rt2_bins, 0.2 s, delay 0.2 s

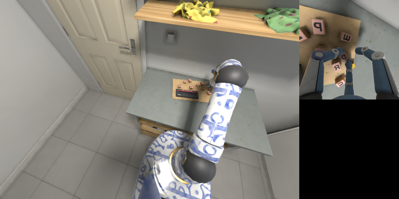R 683 -172 47, 26 -24 -93, -22 -96 19, 37, tips 0 -27 146, 23 13 147, -23 13 147. Base. Camera 6 172 723, 51 16 -85, 30 -95 0

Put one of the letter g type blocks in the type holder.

0 128 128 126 128 128 128 207 128 129 128 128 128 128 129 128 128 128 128 128
